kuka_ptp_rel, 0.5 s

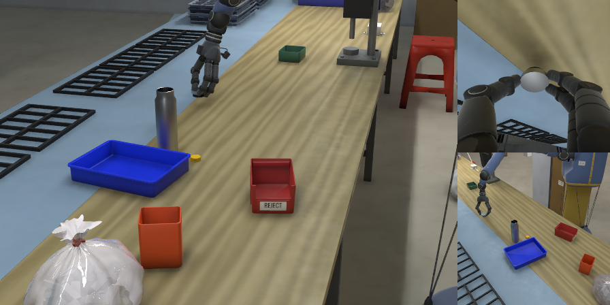R joints -9 102 -26 78 -37 20 -2, 573 -986 63, 33 1 -94, 0 100 1, 47, tips 0 -35 176, 15 34 177, -15 35 178. Torso joints 663. Camera 1594 1096 770, -44 -81 -38, -88 48 -1

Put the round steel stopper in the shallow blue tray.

PTP_REL {A1 0.15, A2 0.11, A3 -0.24, A4 0.04, A5 0.10, A6 0.09, A7 0.07}
GRIP(32.3)
SET_torso({t1 45.3})
